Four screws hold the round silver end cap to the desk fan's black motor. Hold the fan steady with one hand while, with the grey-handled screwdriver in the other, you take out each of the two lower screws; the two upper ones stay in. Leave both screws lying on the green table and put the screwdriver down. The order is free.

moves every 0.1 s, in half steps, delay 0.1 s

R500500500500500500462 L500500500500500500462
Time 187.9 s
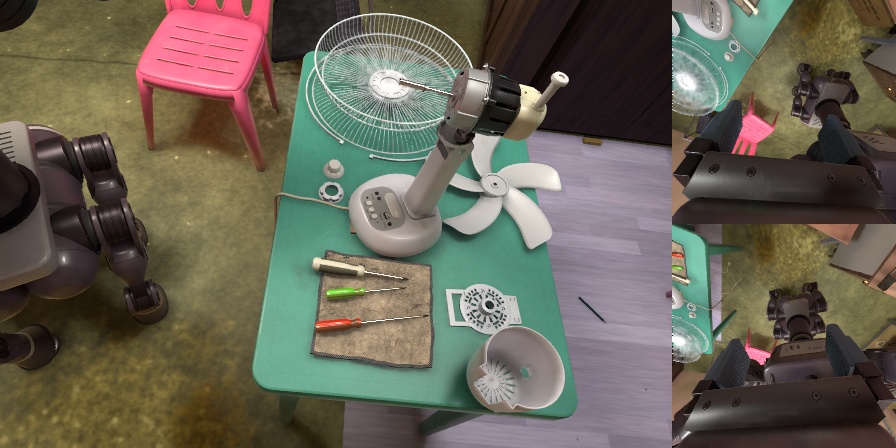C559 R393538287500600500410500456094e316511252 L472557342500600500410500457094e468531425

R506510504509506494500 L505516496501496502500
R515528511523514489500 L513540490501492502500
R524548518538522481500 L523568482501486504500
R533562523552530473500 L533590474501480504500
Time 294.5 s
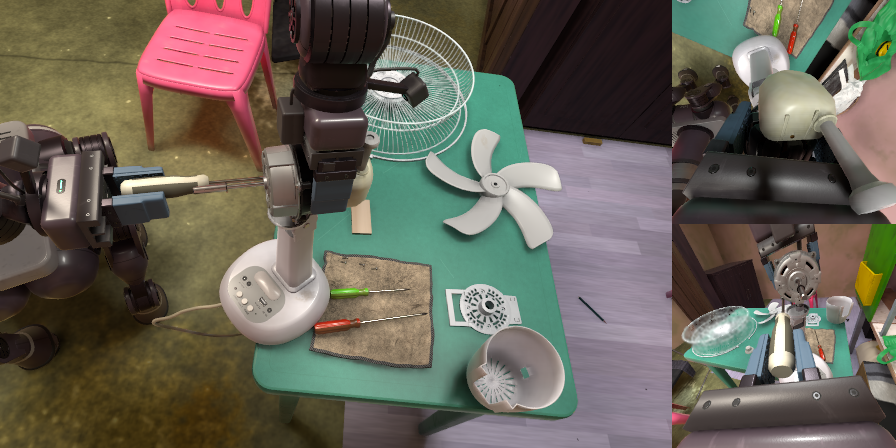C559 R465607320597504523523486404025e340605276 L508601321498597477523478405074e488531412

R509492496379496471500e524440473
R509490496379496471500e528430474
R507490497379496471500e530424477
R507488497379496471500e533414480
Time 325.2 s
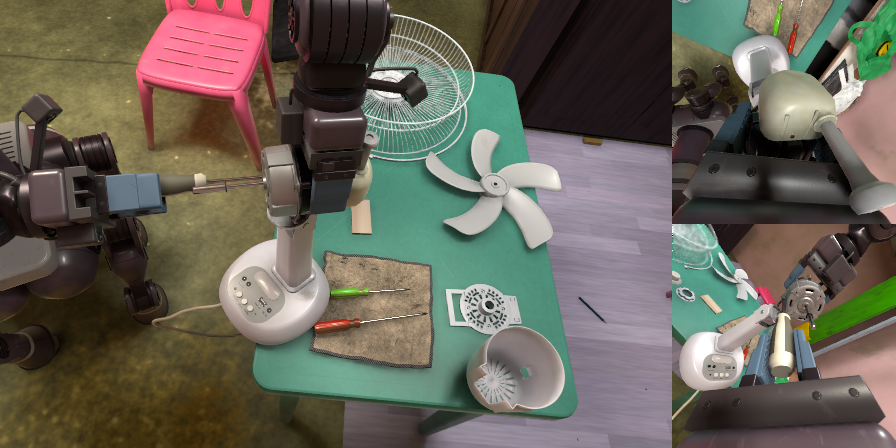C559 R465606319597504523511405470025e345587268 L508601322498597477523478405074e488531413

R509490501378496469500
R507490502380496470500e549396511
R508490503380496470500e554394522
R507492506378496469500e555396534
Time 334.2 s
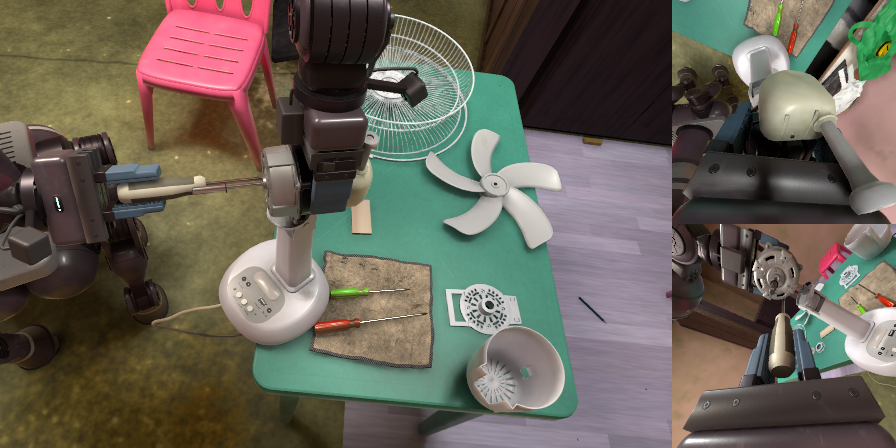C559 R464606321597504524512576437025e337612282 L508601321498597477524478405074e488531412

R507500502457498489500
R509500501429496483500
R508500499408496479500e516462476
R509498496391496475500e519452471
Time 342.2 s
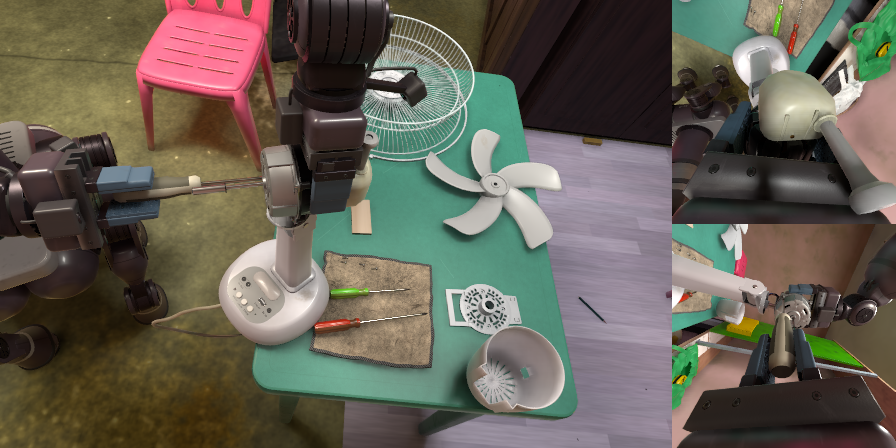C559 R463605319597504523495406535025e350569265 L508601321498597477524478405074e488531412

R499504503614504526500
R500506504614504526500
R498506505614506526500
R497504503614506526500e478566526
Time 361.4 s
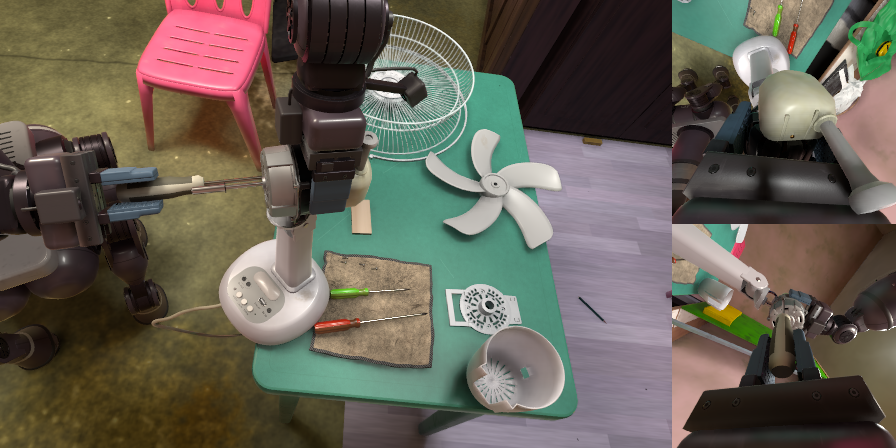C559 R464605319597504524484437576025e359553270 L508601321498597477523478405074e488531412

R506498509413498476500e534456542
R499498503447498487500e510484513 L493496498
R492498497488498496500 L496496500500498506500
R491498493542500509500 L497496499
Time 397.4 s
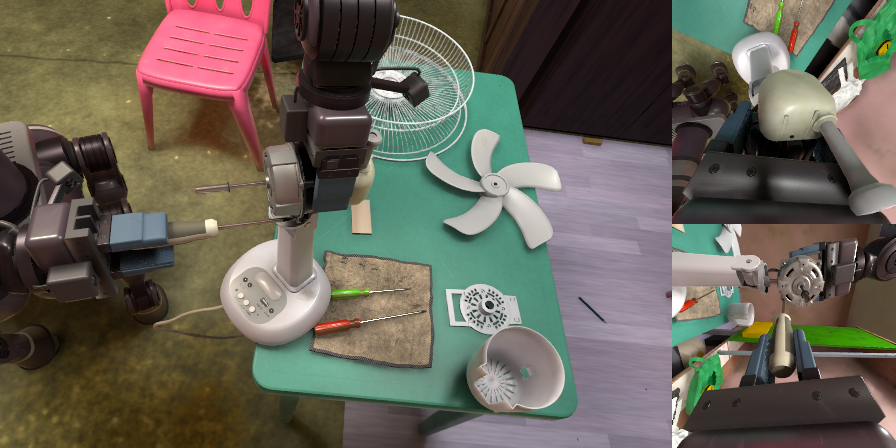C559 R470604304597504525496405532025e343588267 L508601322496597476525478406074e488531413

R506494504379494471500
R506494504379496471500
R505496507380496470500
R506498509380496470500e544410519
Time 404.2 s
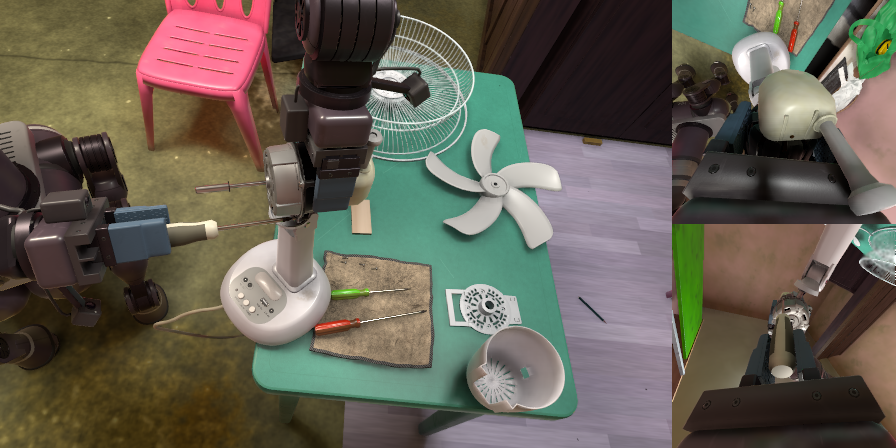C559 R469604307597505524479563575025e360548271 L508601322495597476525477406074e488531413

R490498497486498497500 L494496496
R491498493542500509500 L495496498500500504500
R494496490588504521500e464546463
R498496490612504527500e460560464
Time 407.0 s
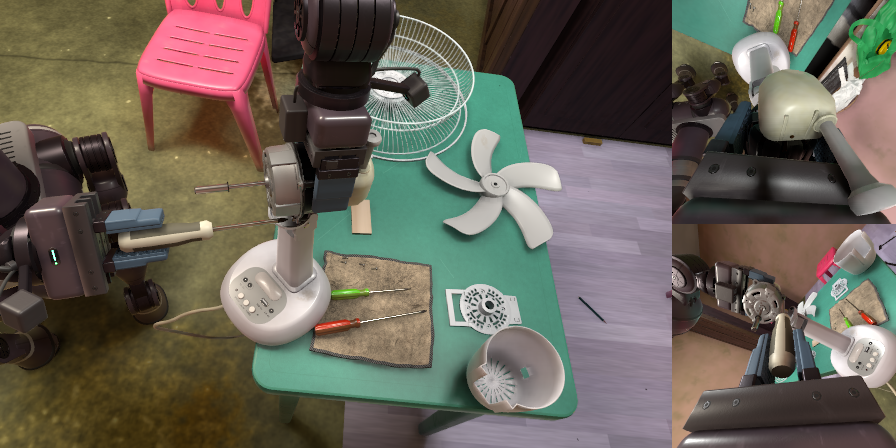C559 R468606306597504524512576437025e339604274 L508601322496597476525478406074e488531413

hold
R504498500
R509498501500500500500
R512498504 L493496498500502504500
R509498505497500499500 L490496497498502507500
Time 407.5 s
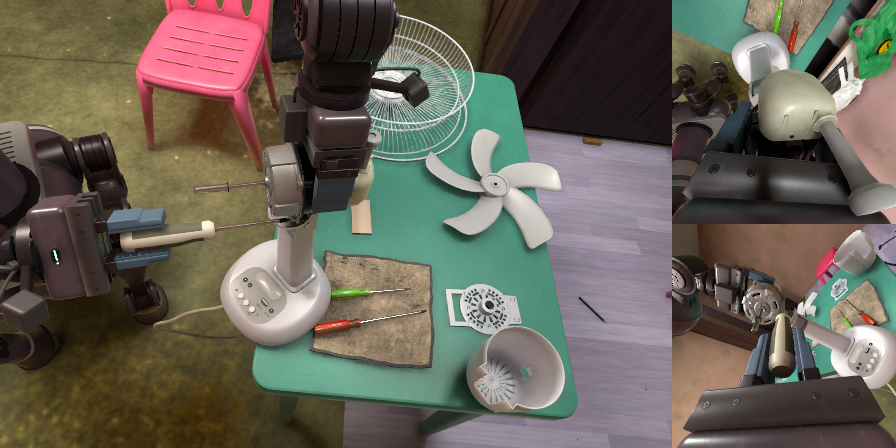C559 R469606306597504524512576436025e339603274 L508601322496597476525478406074e488531413

R506498504478500494500
R507500502455498490500
R506500500429496483500
R508500499409496478500
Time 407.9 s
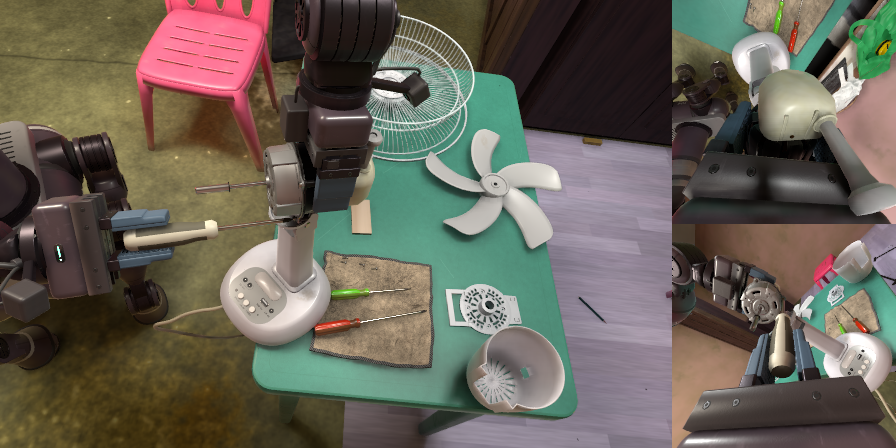C559 R469606306597504524515565426025e340603274 L508601322495597476525478406074e488531413

R508500499393494474500
R507500497383494471500
R507498497380494470500
R507496497380494470500
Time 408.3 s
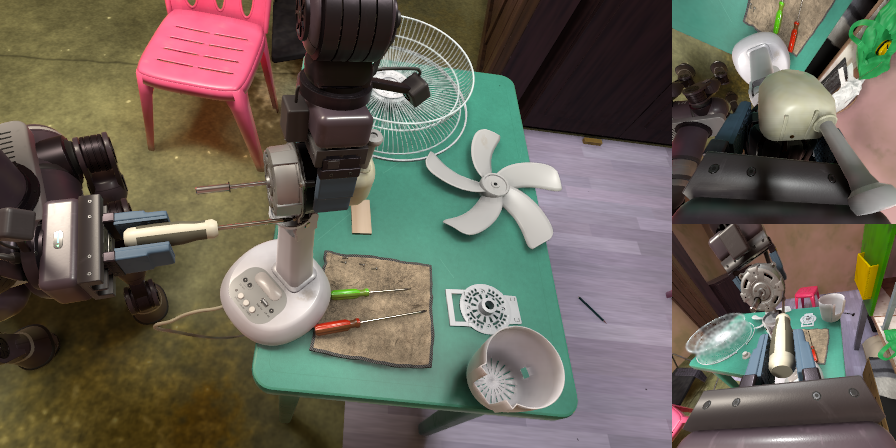C559 R470606305597504524524497403025e341600273 L508601322495597476525478406074e488531413

R508494499379494471500e513470489
R508492499378496469500
R507492502378496469500
R507490502380494470500
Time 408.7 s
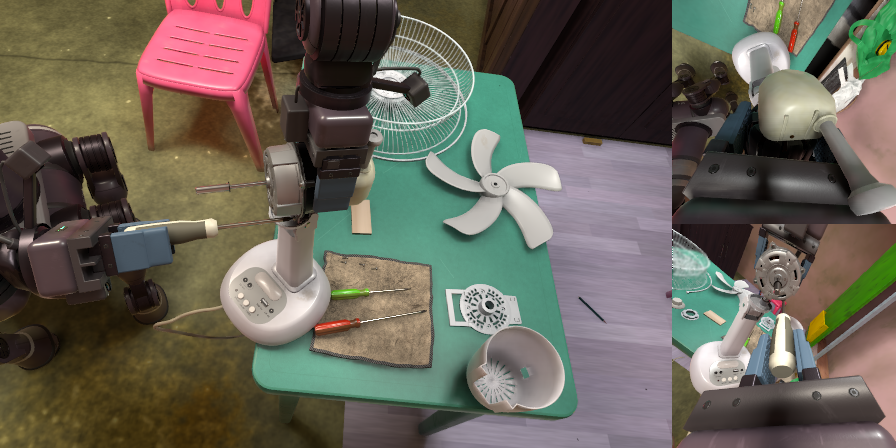C559 R470606304597504525518421441025e341595270 L508601322495597476525478406074e488531413

R507488502380494470500
R506488504378494469500e522438485
R506490504378496469500e528420483
R505490502380494468500e533410487
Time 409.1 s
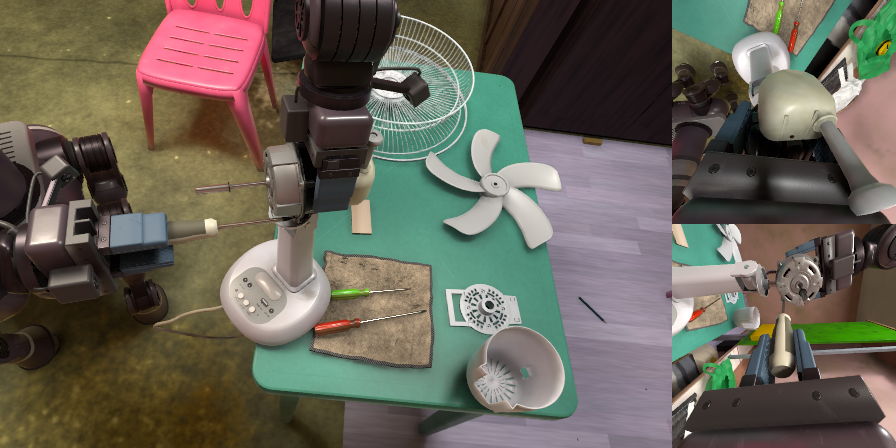C559 R470604304597505525499403522025e344586266 L508601322495597476525478406074e488531413

R505492502380494468500
R505492502380494468500
R505494507380496468500e543410517
R506496509380496468500e545414527
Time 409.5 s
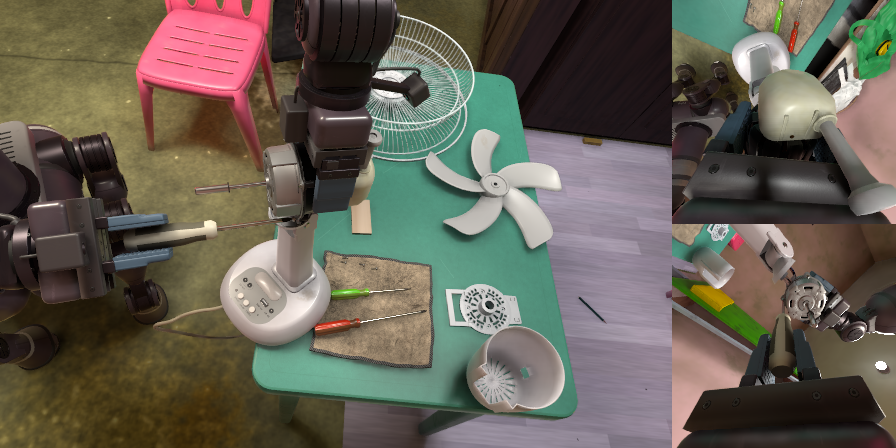C559 R470604305597505525480455587025e350567264 L508601322495597476525478406074e488531413

R506496509380496468500e547420533
R506498509380494470500e545430538
R506500510393494474500e542442541
R506500509412496479500e534454538
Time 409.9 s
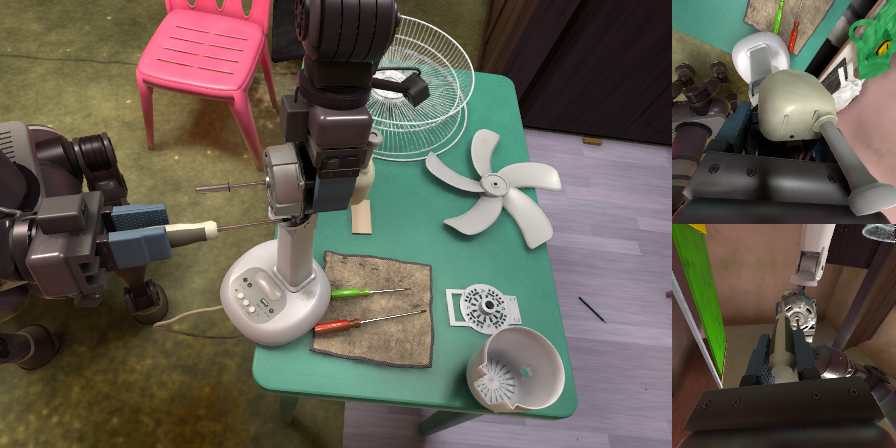C559 R469604306597505524476540588025e358550270 L508601322495597476525478406074e488531413

R497500503447496487500e519472520 L490496497500502504500
R490500497486498497500 L494496496
R491498493542500509500 L497496497500502504500
R494496491588504521500
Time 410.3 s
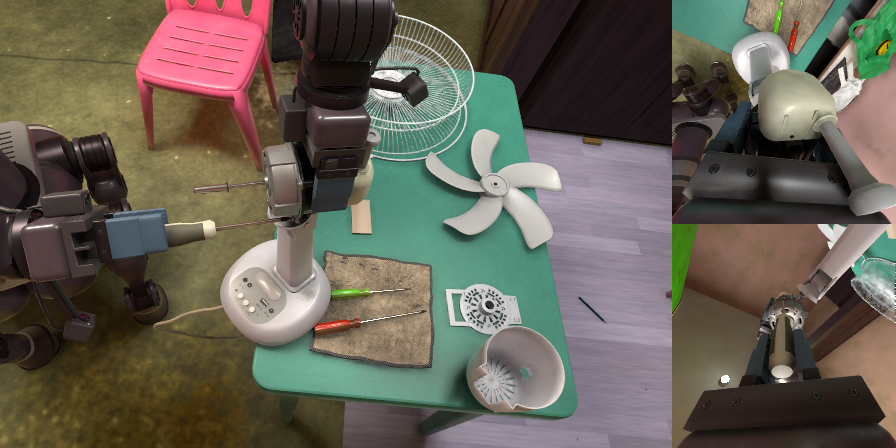C559 R468604306597505524480573565025e362544274 L508601322496597476525478406074e488531413

R498496490612506527500e458562461
R498496490614506528500e461564468
R499498492614504528500e462572474
R499500492616504527500e461582479
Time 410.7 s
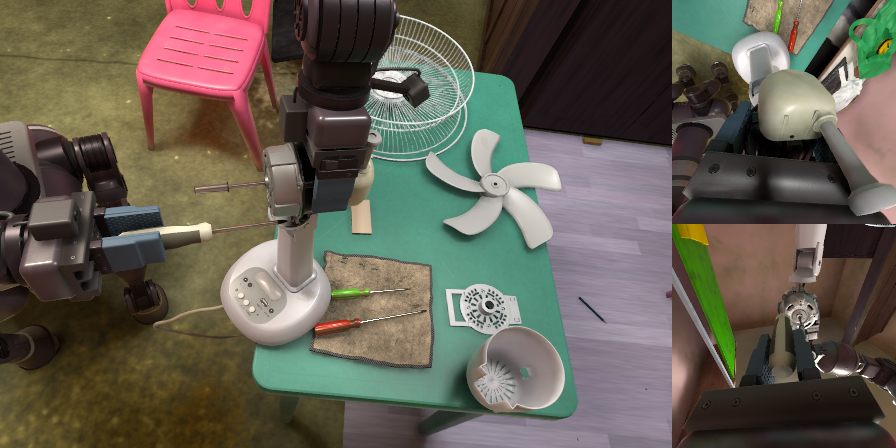C559 R468603305597505524475509596025e354555266 L508601322496597476524478406074e488531413

R500500494616506527500e463586487
R499502498614506528500
R499502498614506528500
R499506498616506527500
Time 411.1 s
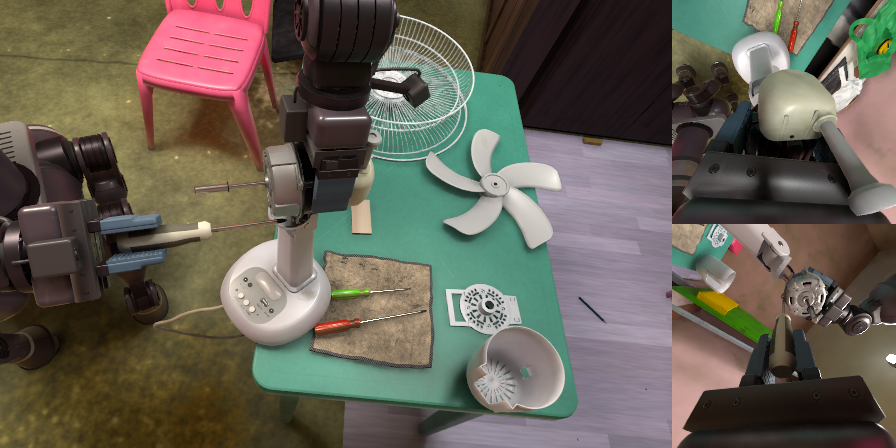C559 R468603304597505525485431571025e347572263 L508601322495597476524478406074e488531413

R500506500616506527500
R500506500614506528500
R501506502614506526500
R499506503614506526500
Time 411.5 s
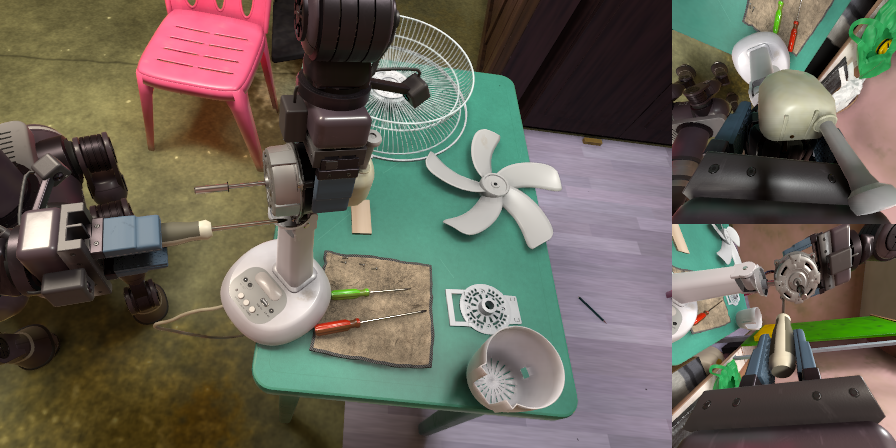C559 R468604303597504525506400496025e341590267 L508601322495597476524478406074e488531413

R497506503614506528500
R497504503612504528500
R498504507614504526500
R498502507614506526500
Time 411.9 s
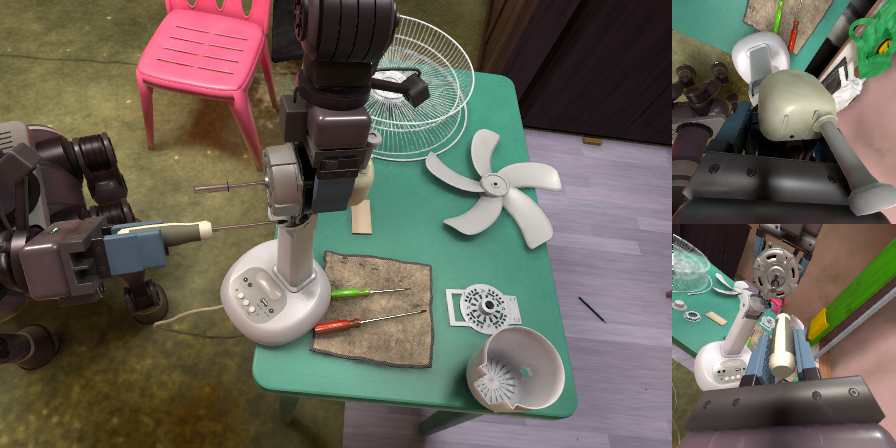C559 R468606304597504524522439424025e340597270 L508601322495597476524478406074e488531413

R497500508614506528500
R496498506614504528500
R498498505614504528500
R498498505609504525500e500508504
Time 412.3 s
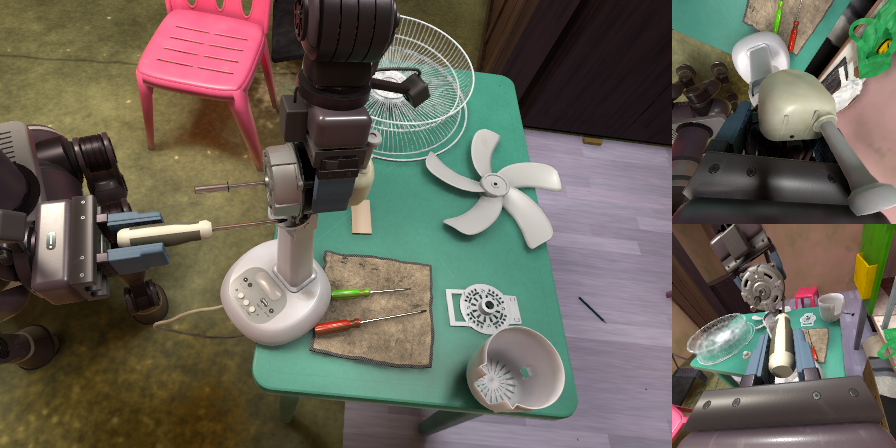C559 R468606305597504524523519404025e339601272 L508601322495597476524478406074e488531413

R500496504584504521500
R498498501555502515500
R500498500526502507500
R498500501509500501500
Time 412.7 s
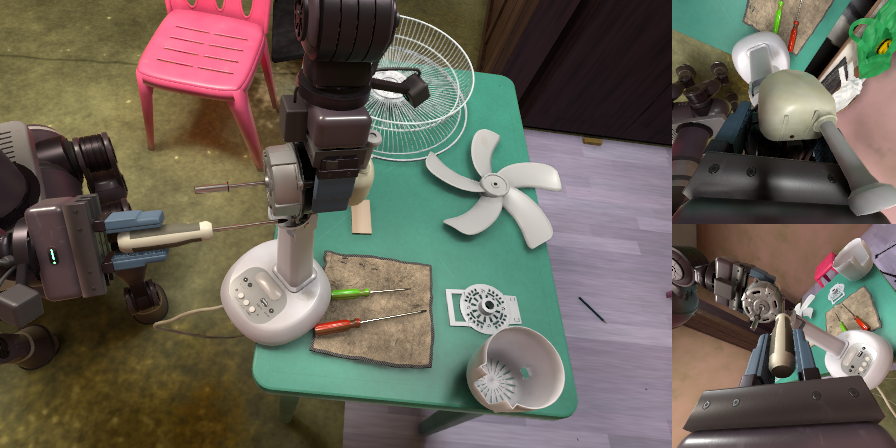C559 R468606306597504524513574434025e339602273 L508601322495597476524478406074e488531413

R498498501
R499498498500500500500
hold
hold
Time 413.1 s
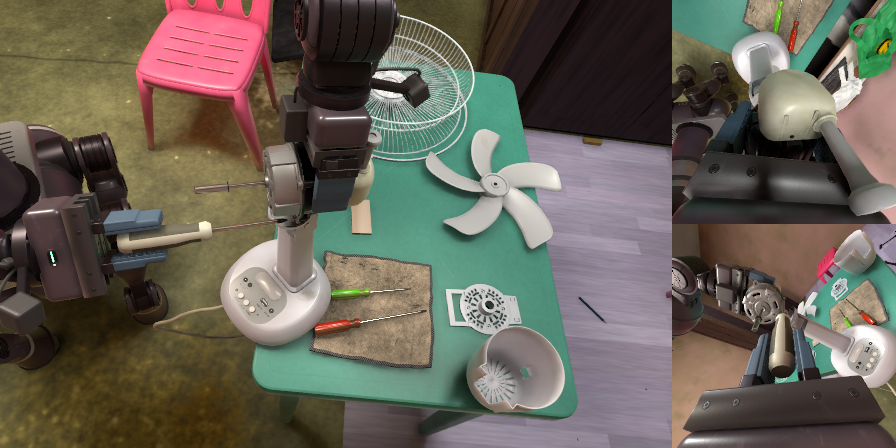C559 R468605306597504524512576437025e339602273 L508601322495597476524478406074e488531413

R504500500
R510498503
R510496504 L493496498
R509496505496500500500 L490496497498502507500
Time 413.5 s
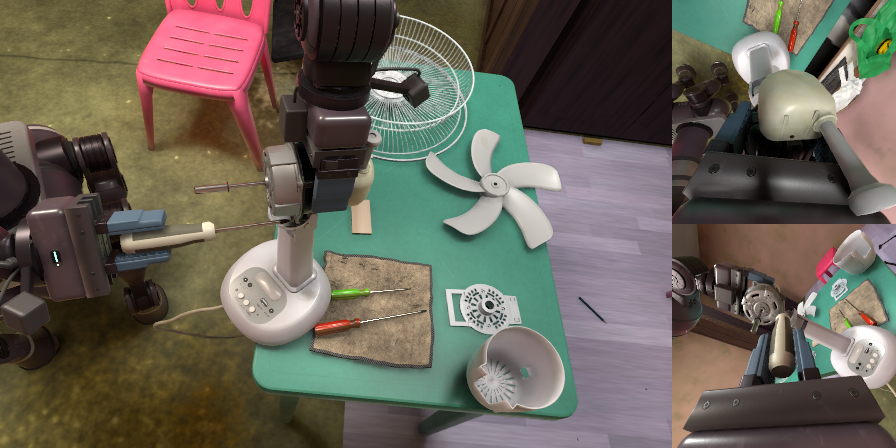C559 R469606306597504524512576437025e340602274 L508601322495597476524478406074e488531413

R506498504478500494500 L488496496
R508500503456498487500
R507500502431496482500
R508500499409494478500
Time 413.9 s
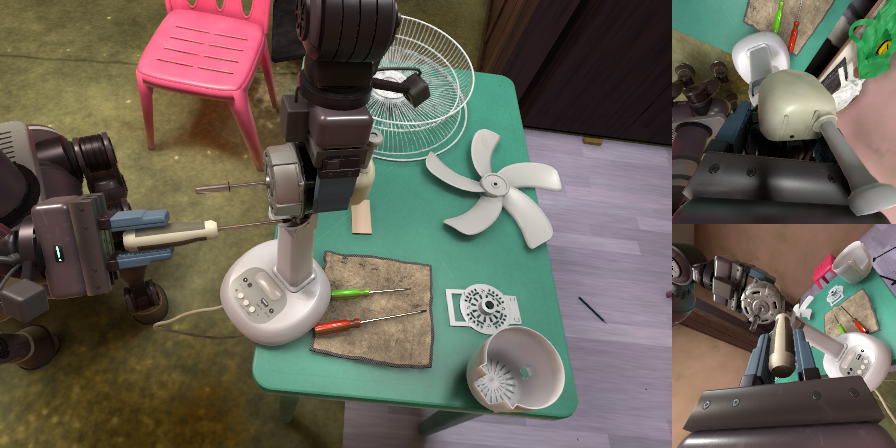C559 R469606306597504523515565426025e340602274 L508601322495597476525478406074e488531413

R508500499393494474500
R508500499383494471500
R508498499380494470500
R509496496380494470500
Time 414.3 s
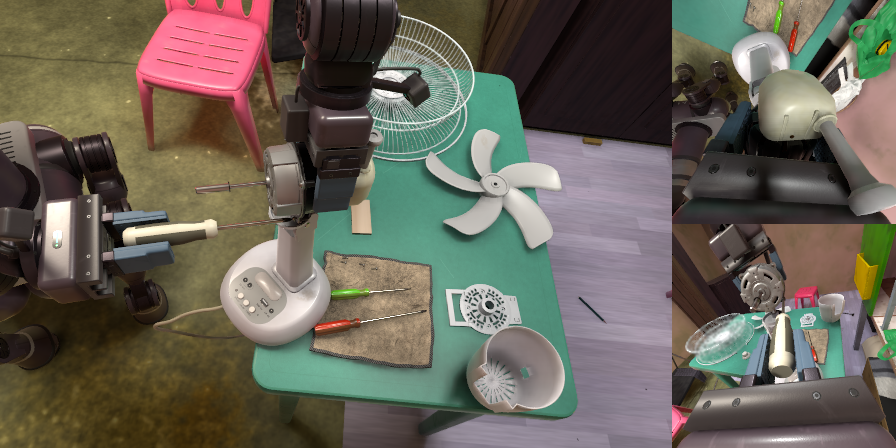C559 R469606305597504524524497403025e341599272 L508601322495597476525478406074e488531413

R509494496379494471500
R508492499379496471500
R509492501380496470500
R509492501380496470500
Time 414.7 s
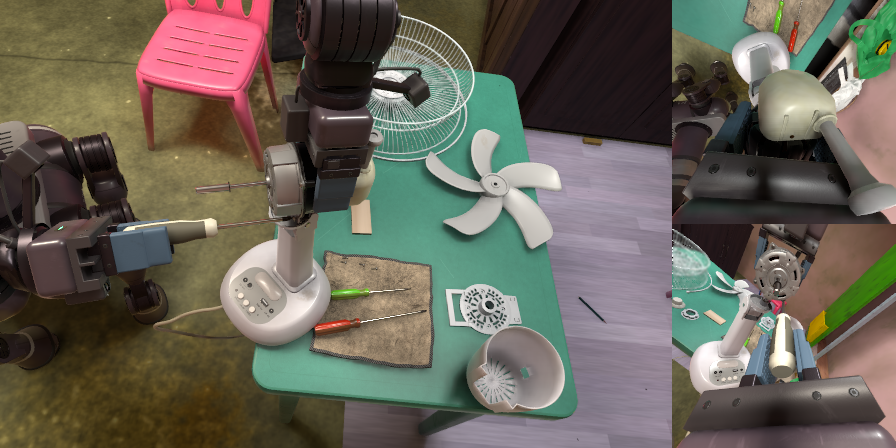C559 R470605304597504525518421442025e342595270 L508601322495597476525478406074e488531413

R507490502379494471500
R507490502378494469500e524432484
R507490502380494468500e530416484
R507490502380494468500e535410490
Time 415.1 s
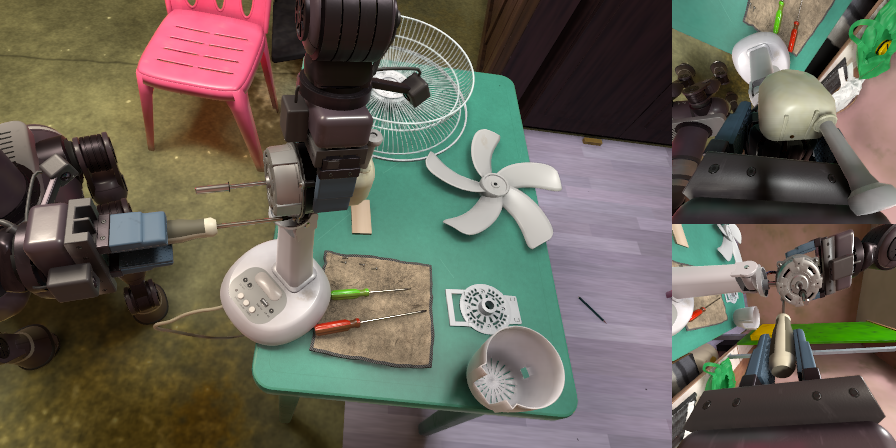C559 R470604304597505525499403523025e344584266 L508601322495597476525478406074e488531413

R505490502380496468500e539404500
R505492502380496468500e542406509
R507494506380496468500e544412519
R507496508380496468500e545420527
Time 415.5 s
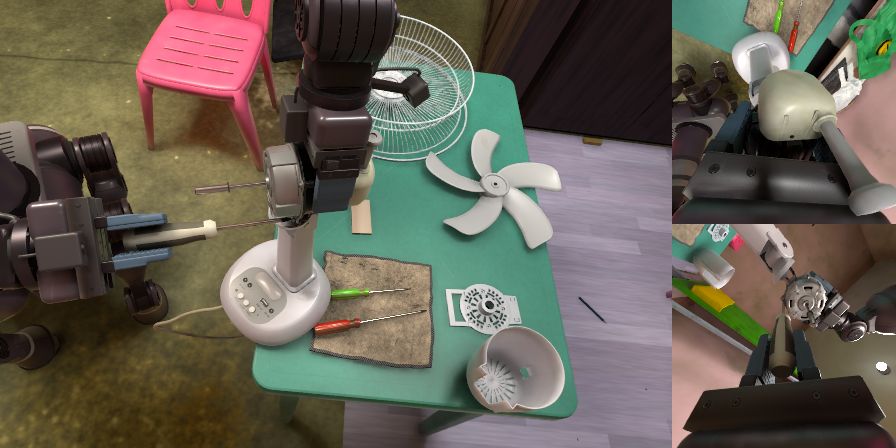C559 R469603305597506525480455587025e351565265 L508601322495597476525478406074e488531413

R507496508380494468500e546424535
R507498508382494469500e547430542
R507498508394496471500e544442545
R506500509411496477500
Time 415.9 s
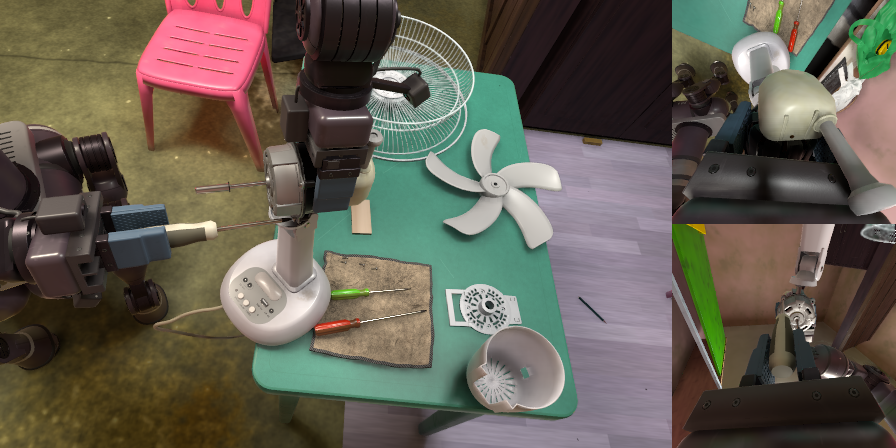C559 R469604306597506524475540588025e359549270 L508601322495597476525478406074e488531413

R499498503447496487500 L490496497500502504500
R492498497488498496500 L493496498
R493498492542502509500 L497496497500502504500
R496498489588504521500e466544462
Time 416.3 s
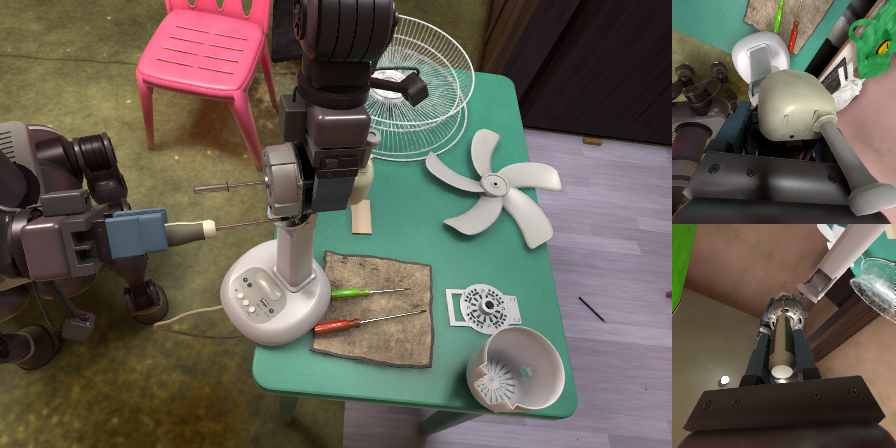C559 R468604307597505524479573565025e363543274 L508601322496597476525477406074e488531413

R496496491611504525500e460560460
R498496490614506526500e460566464
R499498492614506528500e460574469
R499500492616506527500e460580475
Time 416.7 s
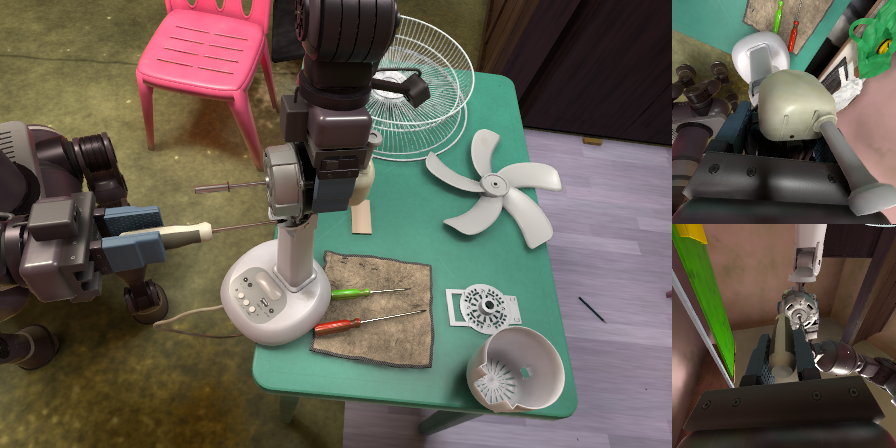C559 R468603305597505525475509596025e355554267 L508601322495597476524478406074e488531413

R500500494616506527500e461586483
R499502498616504527500
R499502498614504528500
R499506498614506528500
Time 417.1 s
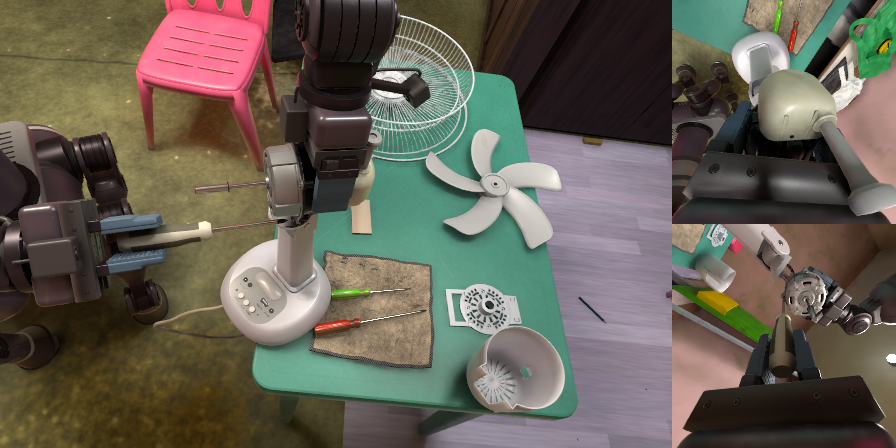C559 R468603304597505525485431570025e347572263 L508601322495597476524478406074e488531413

R500504500614506528500
R501506502614506528500
R499506503614506528500
R499506503614506526500
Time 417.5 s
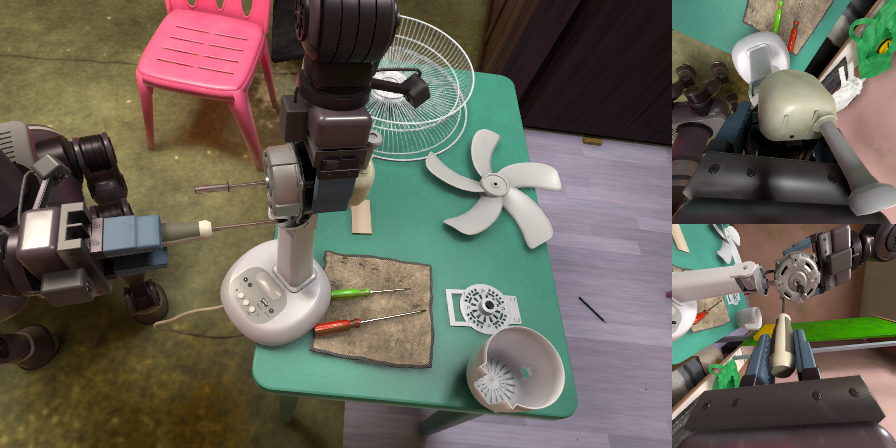C559 R469604303597505525506400496025e342589266 L508601322495597476524478406074e488531413

R497506503614506526500
R497504503614506528500
R498502505614506528500
R498502507614506528500
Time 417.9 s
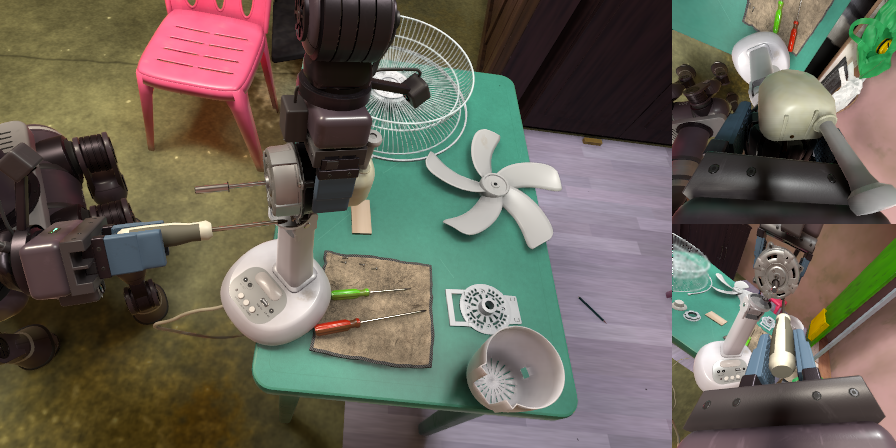C559 R468606304597504524521438424025e340597270 L508601322495597476524478406074e488531413

R497502508614506528500
R496500506614506526500e497512508
R498498505614506526500
R498496505612504527500
